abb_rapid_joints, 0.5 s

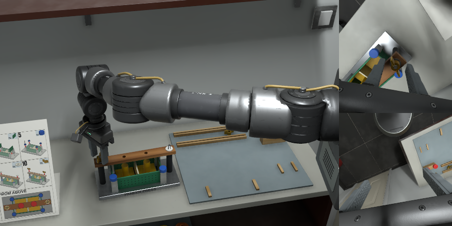R joints 155 6 -125 119 -34 45 -154, 381 -61 450, 0 0 -100, 0 100 0, 110. L joints 81 81 -99 55 -74 9 22, 338 770 132, 0 0 -100, 69 73 0, 44. Torso joints 847. Base. Camera -712 527 1066, 81 2 -59, 1 -100 -1
T_ROB_R: MoveAbsJ [155.0,5.6,-125.3,118.9,-33.9,44.9,-154.2], vmax, fine, tool0;
T_ROB_R: g_MoveTo 110.0;
T_ROB_L: MoveAbsJ [81.2,81.1,-99.2,55.1,-74.5,9.0,21.9], vmax, fine, tool0;
T_ROB_L: g_MoveTo 43.7;
Set_torso [846.9];
Set_base [0.0,0.0,0.0];

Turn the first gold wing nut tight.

T_ROB_L: MoveAbsJ [81.3,81.2,-99.2,55.1,-74.5,9.0,21.8], vmax, fine, tool0;
T_ROB_L: g_MoveTo 5.8;
